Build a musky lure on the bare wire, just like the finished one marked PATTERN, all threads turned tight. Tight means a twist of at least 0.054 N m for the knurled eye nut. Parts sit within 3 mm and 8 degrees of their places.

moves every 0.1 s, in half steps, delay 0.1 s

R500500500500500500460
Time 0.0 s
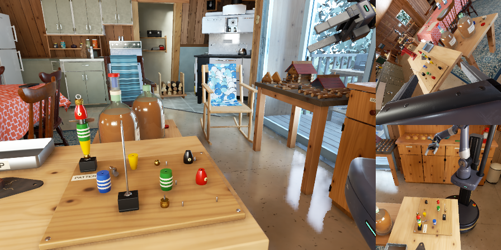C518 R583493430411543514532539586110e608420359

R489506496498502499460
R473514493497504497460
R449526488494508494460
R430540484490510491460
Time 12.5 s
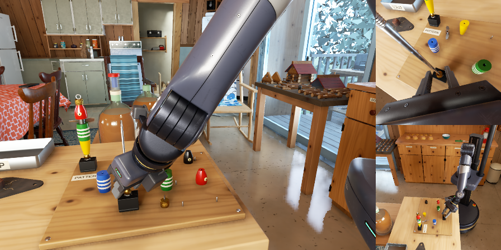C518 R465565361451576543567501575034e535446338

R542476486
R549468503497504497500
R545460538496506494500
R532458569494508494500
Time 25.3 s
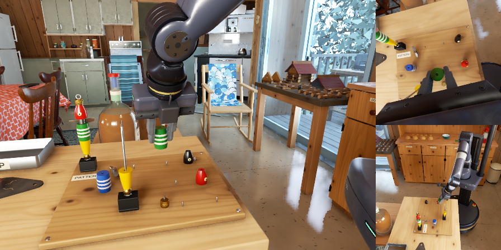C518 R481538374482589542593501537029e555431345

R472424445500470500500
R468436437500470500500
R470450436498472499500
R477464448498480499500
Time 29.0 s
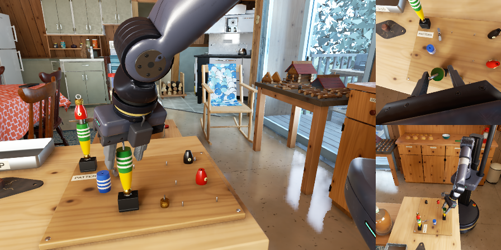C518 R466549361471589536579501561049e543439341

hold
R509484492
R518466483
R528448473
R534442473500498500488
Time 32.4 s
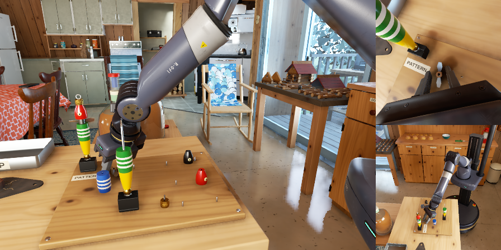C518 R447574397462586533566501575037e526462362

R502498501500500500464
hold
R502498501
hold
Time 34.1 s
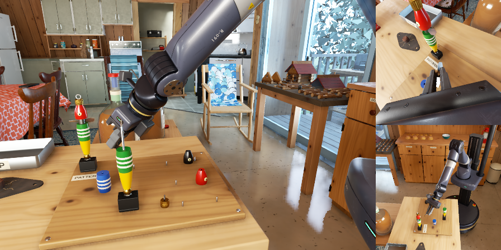C518 R452550390436573525536499593012e542442360

R520462471497464510500
R522462469496464507500
R525462468497462503500
R525462468497462501500
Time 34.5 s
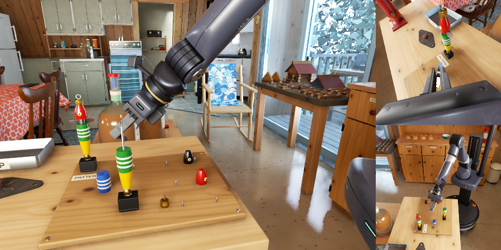C518 R456541384427568505509502600012e550436361

R526464471497462497500
R526464471498462493500
R528464473501464490500
R528468473504464489500
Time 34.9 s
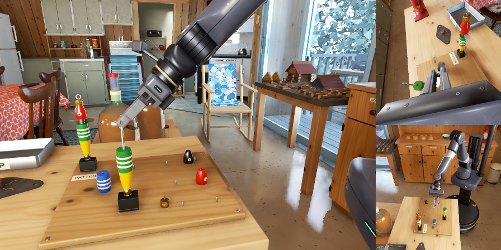C518 R462534377431571484481503598012e557432361

R526470477507466485500
R526470479510468482500
R526472479512470481500
R525474481512474481500
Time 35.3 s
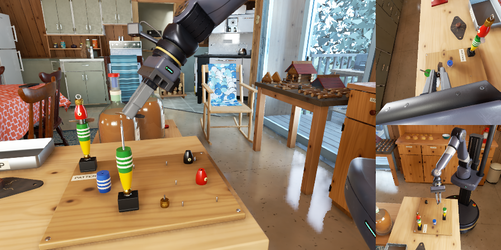C518 R467527372445579473457501591012e561430359

R519480487511480485500
R513488494507488490500
R508494496504494495500
hold
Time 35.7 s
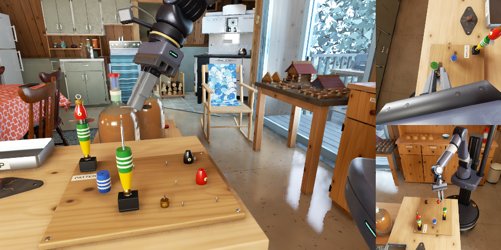C518 R471524369457586473447500585012e562429358

R502498501
hold
R499498497
R488500479
R477502461
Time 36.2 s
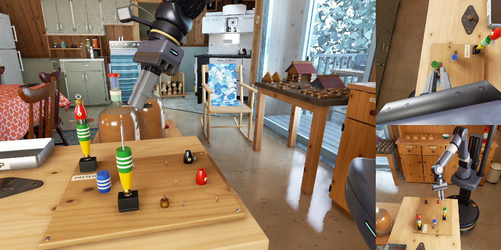C518 R470524368457586473446500584012e561429357

R474502456
R478500464
R488504479500500500500
R497508495
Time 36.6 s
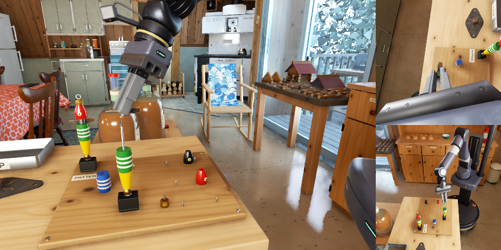C518 R465524360457586473446500584012e558430354

R501510503
R503508503
R502508501
R503508499
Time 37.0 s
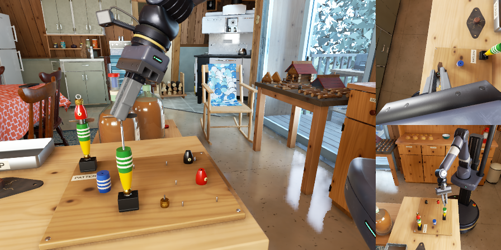C518 R465527360457586473446500584012e557430355

R502506501
hold
hold
hold
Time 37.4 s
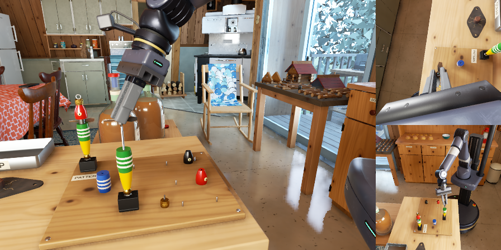C518 R465528360457586473446500584012e557431355

R503514499
R503530499
R502542501
R502548501
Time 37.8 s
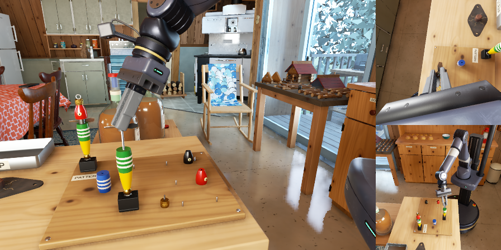C518 R465533360457586473446500584012e554432356

R502540501
R502526501
R502514501
R502504501500500500524
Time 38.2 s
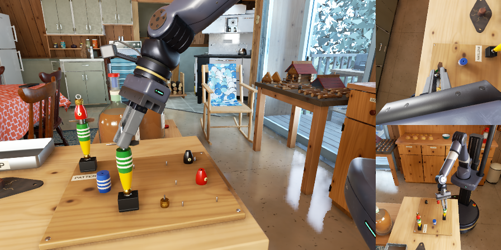C518 R465540360457586473446500584012e551435357

R502500501
hold
hold
hold
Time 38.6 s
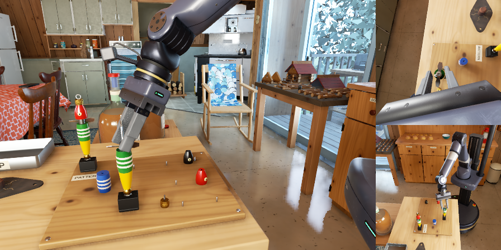C518 R465541360458586473446500584036e551435357

hold
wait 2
R511484506
R521468513
R533452521
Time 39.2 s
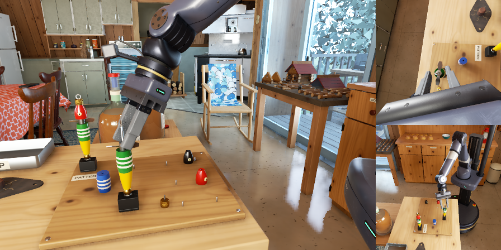C518 R466538361457586473446500584036e552434357

R544446527500500500512
R551462531
R556490535501498498500
R560524536501496498500
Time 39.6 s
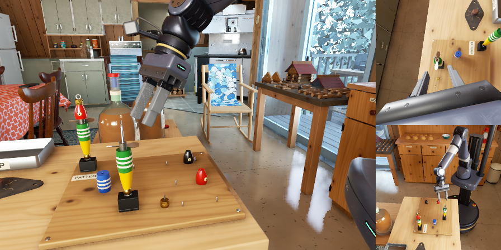C518 R476530367457586473446499584048e562429357

R561550539503494499500
R562562541503494499500
R565566540501496496500
R565566540501496496500
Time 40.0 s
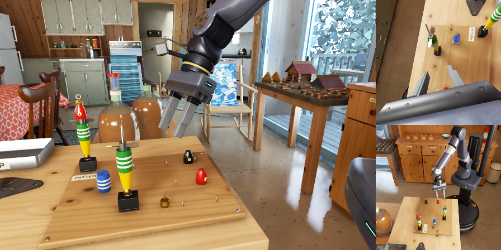C518 R491543376460588473443499582048e563429363

R565566540501494496500
R561562539503496499500
R558558535503496499500
R546544527
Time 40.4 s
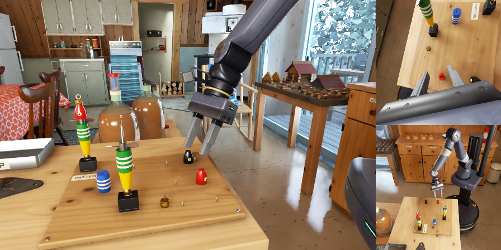C518 R504557385462589473440499580048e561434373

R528528517501498498500
R515514507
R506504502
hold
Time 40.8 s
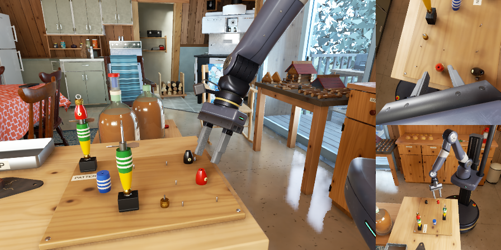C518 R508561388463589472439499579048e561436376

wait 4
R500500500
hold
hold
R500498500
hold
R497508497
R490522491
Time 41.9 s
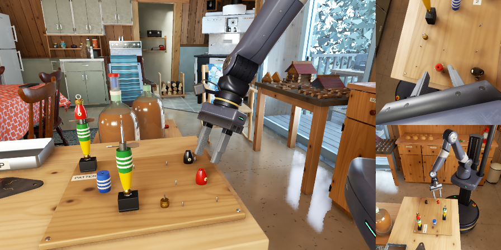C518 R507561388463589473439499579048e560436377

R485536487
R487548487
R492548493
R495536496
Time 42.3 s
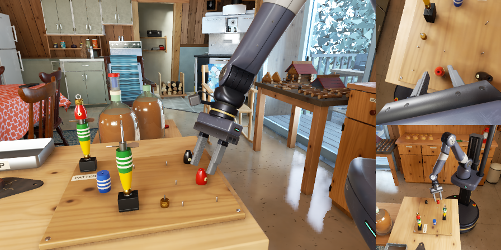C518 R505570385464589472439500579048e553442380

R497520497
R501508498
hold
R502498501
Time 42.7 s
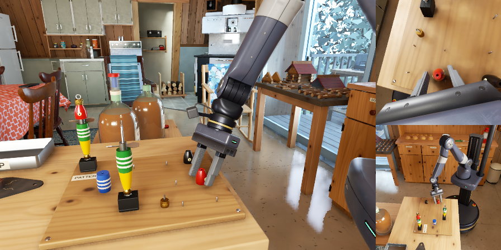C518 R504574385464589472439499579048e551444381

R502498501500500500460
R500498500500500500460
R500498500500500500460
R500500500500500500465
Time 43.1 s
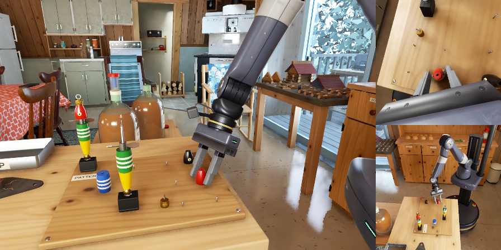C518 R504574385464589472439499579031e551444381

hold
hold
R503490499
R501472498
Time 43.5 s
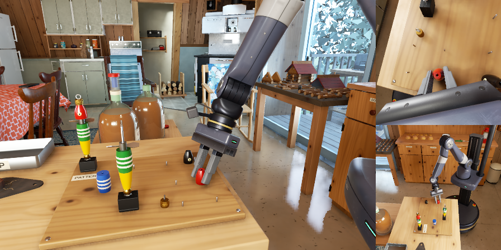C518 R504574385464589472439500579028e551444381

R493446496500502500500
R483424488500508500500
R467416479500516500500
R451418469500524500500
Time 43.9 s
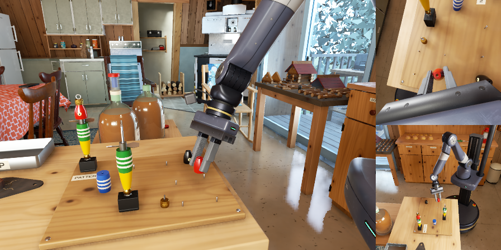C518 R502563384463589474441499581028e556437375

R443422463500528500500
R439424461499530502500
R436424463499530502500
R438426463500530500500
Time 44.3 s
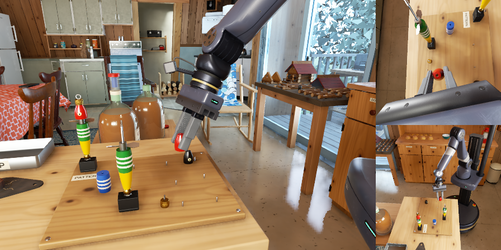C518 R488544375457589483461499592028e564428359

R441426462500530500500
R443428463497530501500
R451438469497526501500
R464456480500518500500
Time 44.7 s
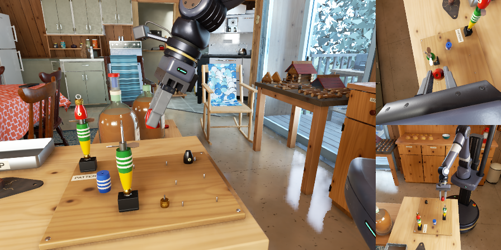C518 R477530367455589491479500598028e566426352

R481474488500512500500
R493490496
hold
hold
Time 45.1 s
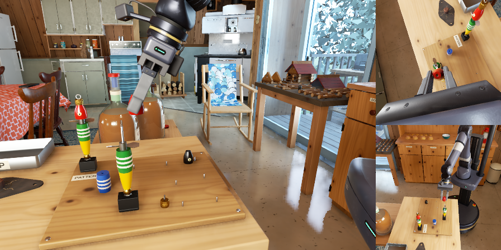C518 R471523364454589495489500599028e567425350

hold
hold
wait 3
R488500492
R473502485
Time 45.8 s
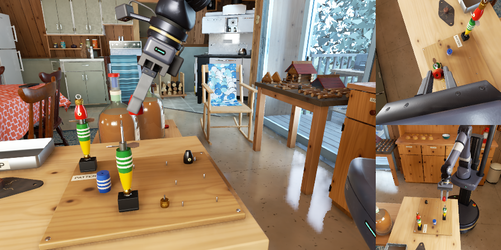C518 R470523364454589495489500599028e566426350

R470502482
R475500486
R488504492
R496508499
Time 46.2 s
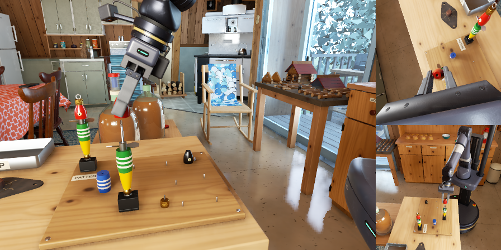C518 R465524361454589495489500599028e562428349

R502510501
R502510501
R502510501
R502508501
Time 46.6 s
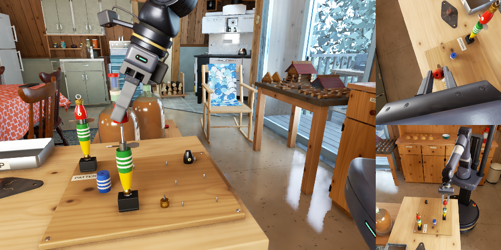C518 R465527361454589495489500599028e560428350

hold
R502500501
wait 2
R502510501
R502522501
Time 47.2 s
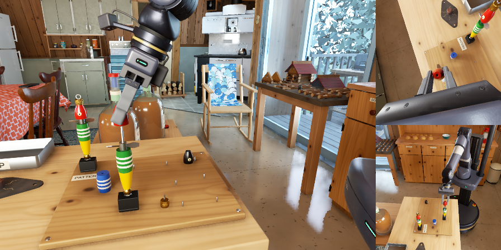C518 R465528361454589495489500599028e560429350

R502532501
R502534501
R502528501
R502516501
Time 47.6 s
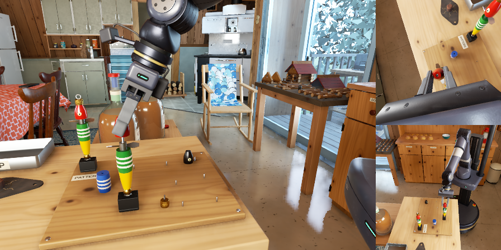C518 R465535361454589495489500599028e556431350

R502508501
R502504501500500500520
hold
hold
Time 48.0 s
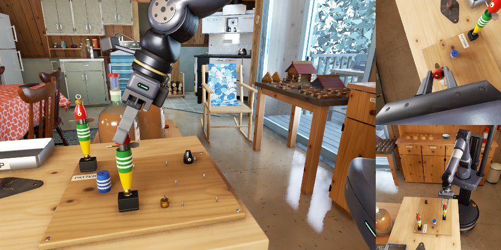C518 R465537361454589495489500599038e555431351

hold
hold
hold
R518496502
R539494504500498500484
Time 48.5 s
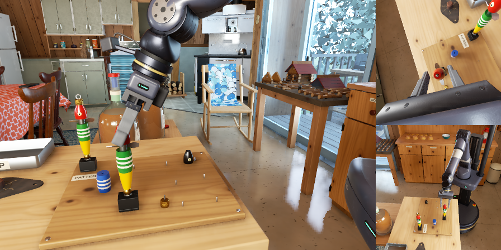C518 R465537361454589495489500599048e556430351

R554502507499494502500
R562518510499490502500
R560548509499482504500
R550572508499476504500
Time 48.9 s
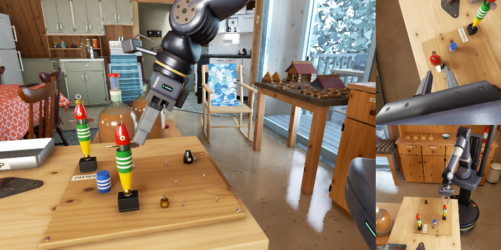C518 R475538362454588493484500599032e561428351

R544584508499474504500
R538578506499476504500
R530560504499480504500
R520540502501486504500
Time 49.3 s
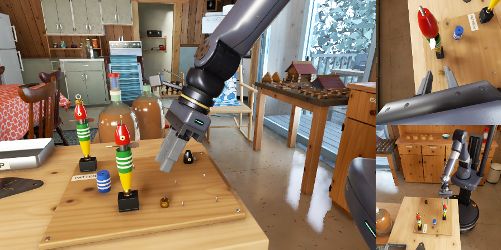C518 R485555363453587484467500594032e554433358

R512520502
R506506502500498500500
hold
hold
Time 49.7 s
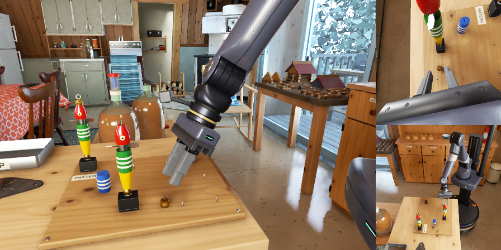C518 R487561364453586481461500592032e551436361

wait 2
R500498500
R501498498
R501498498
hold
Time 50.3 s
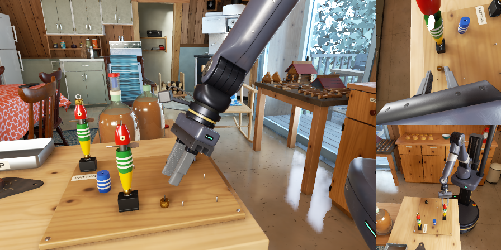C518 R487561364453586481461500592032e551436361

hold
R494516498
R489532494
R485546493
R483554493
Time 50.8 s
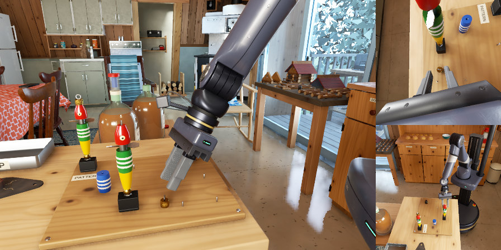C518 R485565363453586481461500592032e545440362

R487544494
R497528497
R500512500
hold
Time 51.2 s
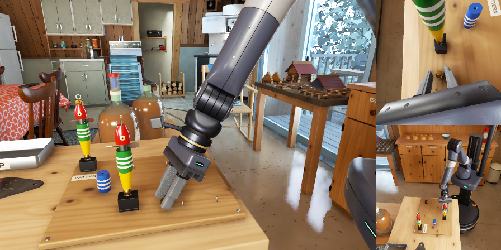C518 R483574362453586481461500592032e540445363

R502498501
R502498501500500500468
hold
hold
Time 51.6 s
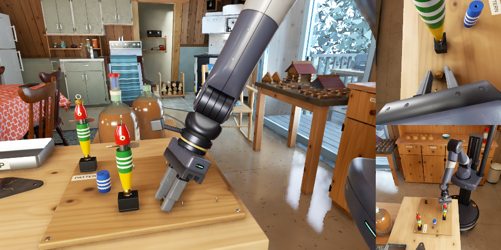C518 R483574362453586481461500592024e540445363

hold
hold
hold
R502496501
R502478501
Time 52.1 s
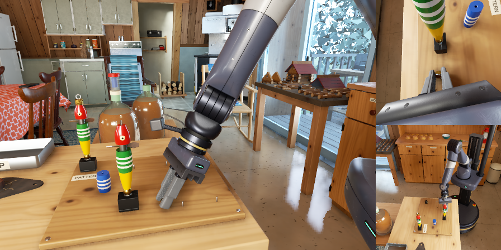C518 R483574362453586481461500592017e540445363

R501456503500498500500
R499428510500496500500
R496410520500492500500
R494402532500488500500
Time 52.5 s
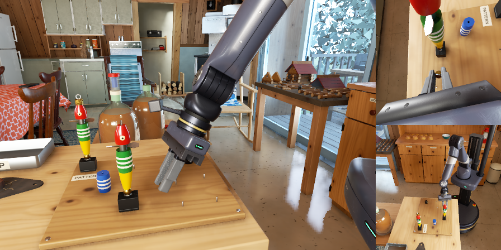C518 R482560364454586479458499591017e550437361

R490402539500484500500
R479398531500482500500
R468402513500482500500
R457408490500482500500
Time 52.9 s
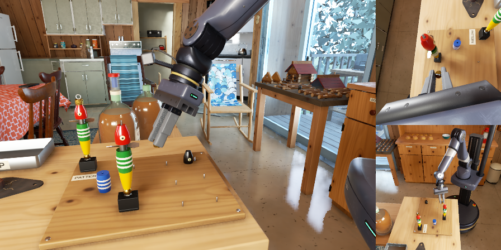C518 R478538370457586474447499585017e560430360

R449418475500482500500
R459442472500486500500
R471460478499492502500
R485480487499496502500
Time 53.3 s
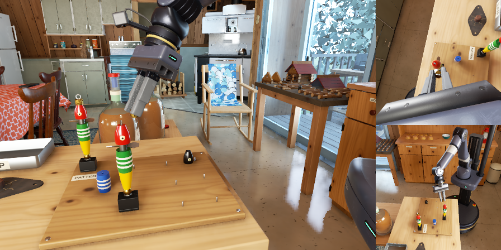C518 R470525365460587470439499579017e560430357

hold
hold
hold
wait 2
R495500490
